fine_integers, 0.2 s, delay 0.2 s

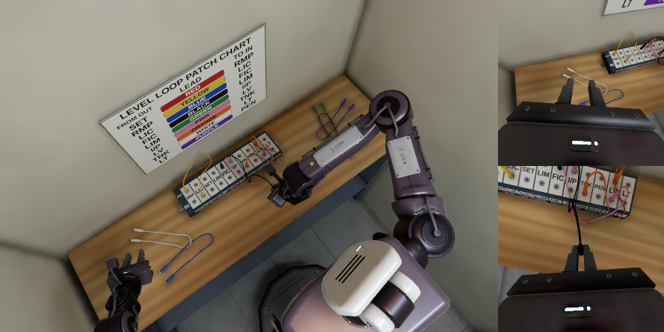R 448 -102 129, 43 3 -90, 27 -96 10, 10. L 497 385 236, 67 -24 -70, -34 -94 0, 29. Base. Camera 140 148 1319, 34 -17 -93, -57 -82 -5
44826,-10239,12859,29965,4446,6863,964,49709,38501,23636,27405,-4762,11473,2863,0,0,0

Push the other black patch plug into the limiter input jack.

46985,-5347,12779,29229,3594,12263,12,49677,38483,23642,27410,-4766,11475,2863,7,0,0
